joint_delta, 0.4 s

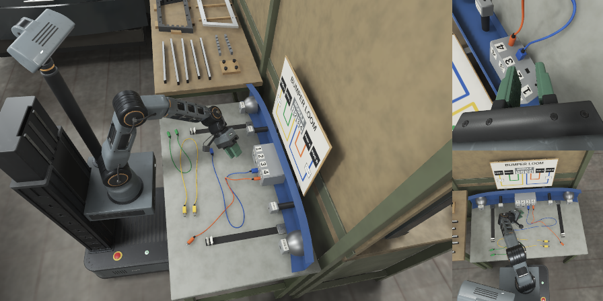R joints -19 19 108 -64 55 11, 554 28 108, 48 -61 -63, -53 37 -76, 25. Torso joints 278. Base. Camera 401 -647 1092, 10 57 -81, 99 -13 3

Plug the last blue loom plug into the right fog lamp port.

R563438508880394038500
